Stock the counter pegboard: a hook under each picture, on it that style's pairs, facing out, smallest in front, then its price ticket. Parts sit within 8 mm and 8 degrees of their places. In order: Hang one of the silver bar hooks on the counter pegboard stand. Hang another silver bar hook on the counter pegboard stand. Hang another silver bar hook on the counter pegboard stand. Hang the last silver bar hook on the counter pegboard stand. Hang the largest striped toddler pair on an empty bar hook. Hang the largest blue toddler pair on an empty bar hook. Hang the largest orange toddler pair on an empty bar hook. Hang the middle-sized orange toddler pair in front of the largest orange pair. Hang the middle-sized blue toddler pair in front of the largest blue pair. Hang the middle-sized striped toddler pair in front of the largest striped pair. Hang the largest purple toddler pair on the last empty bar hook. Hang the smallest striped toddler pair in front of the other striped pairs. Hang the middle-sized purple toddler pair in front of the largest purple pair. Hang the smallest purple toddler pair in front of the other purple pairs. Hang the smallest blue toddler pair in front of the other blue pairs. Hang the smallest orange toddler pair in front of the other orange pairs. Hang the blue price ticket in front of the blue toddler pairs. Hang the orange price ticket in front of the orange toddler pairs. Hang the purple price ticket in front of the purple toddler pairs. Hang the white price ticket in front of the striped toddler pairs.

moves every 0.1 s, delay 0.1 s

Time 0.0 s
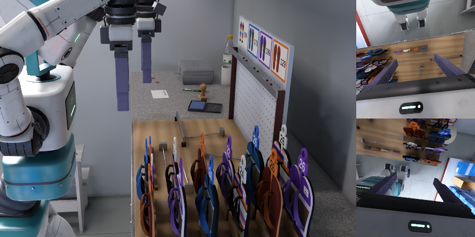C521 R470582488500600499509499400128e414550453 L478590568500600500491500600128e433546624

hold
R500498500 L500498500
R500491500e500491500 L500491500e500491500
R500483500e500482499 L500483500e500482500
R500478500e500478500 L500478500e500478500
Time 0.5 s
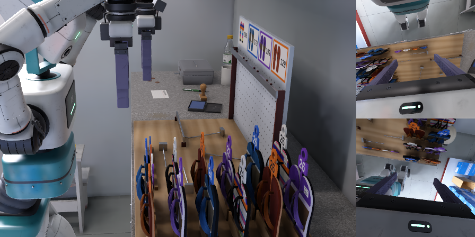C521 R470579488500600499509499400128e414549453 L478587568500600500491500600128e433544624

R500474500e501478502 L500474500e500479498
R500475500e501478502 L500476500e500480498
R500480500e500480501 L500479500e500480500
R500481500e499480500 L500481500e500480500
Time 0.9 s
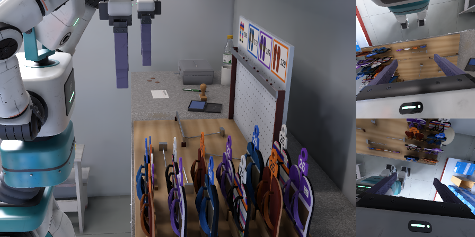C521 R470569488500600499509499400128e414539454 L478577568500600500491500600128e433535623

R500481500e500480500 L500481500e500480501
R500483500e500481498 L500484500e500480502
R500490500e499486496 L500490500e500483503
hold
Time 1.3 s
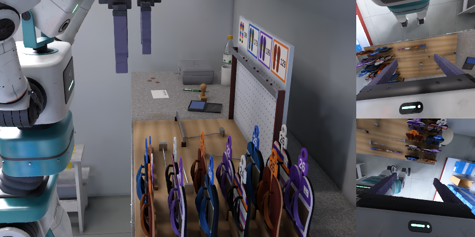C521 R470561488500600499509499400128e414530454 L478569568500600500491500600128e433526623

hold
hold
hold
hold
hold
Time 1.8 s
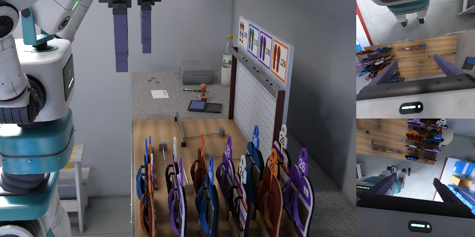C521 R470561488500600499509499400128e414529453 L478569568500600500490500600128e433524624

L502500500500500499500
L506501500499500498500
L511503501499500496500
L516504502499500494500
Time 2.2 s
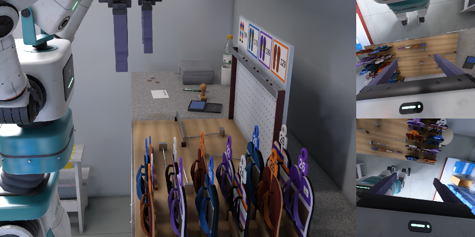C521 R470561488500600499509499400128e414529453 L480569568502600499491501600128e433524624

L520504502498500492500
L524504502497500491500e504504511
L529504502497500489500e505505512
L533503502496500487500e504505513
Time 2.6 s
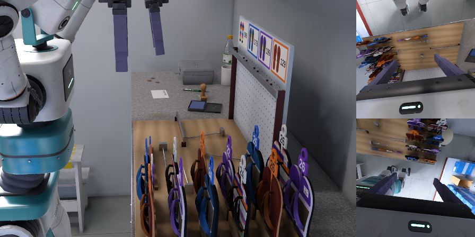C521 R470561488500600499509499400128e414529453 L489571569514599496491505599128e434525627

L536501501496502485500e503505515
L539499501496503483500e504506516
L541497500495503481500e504507518
L542493499495505480500e503508520
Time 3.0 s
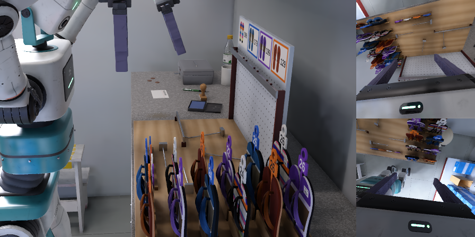C521 R470561488500600499509499400128e414529453 L506571569537592489496513599128e436527633

L542488498495507478500e503508520
L540484496495508476500e503510522
L536479493494510475500e503511523
L531474490494512474500e502512524
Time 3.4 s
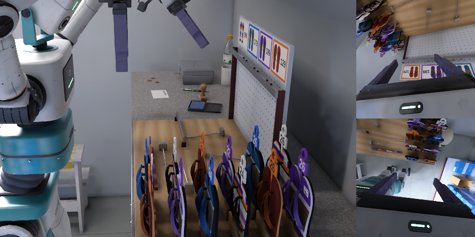C521 R470561488500600499509499400128e414529453 L524566568564573476513520597128e438531642

L524470487494514473500e502514524
L515466483494516472500e501515525
L503463479495519471500e500516525
L491462477496520471500e498516524
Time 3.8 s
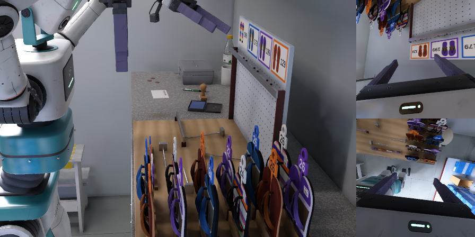C521 R470561488500600499509499400128e414529453 L533552561579540454543517589128e439537653

L485469477500518472500e493505514
L482481475505516475500e487490502
L477492474509516479500e483483496
L478488486511516478500e486491503
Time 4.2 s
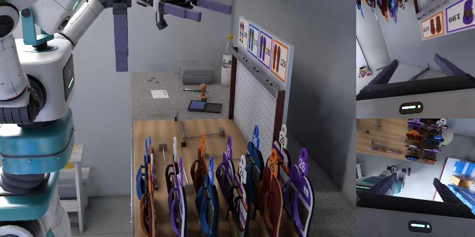C521 R470561488500600499509499400128e414529453 L526541550573511433568492573128e436539659

L484477504512515473500e490503514
L487476516512514471500
L487484519514513472500e493513521
L486495520517511473500e493513520
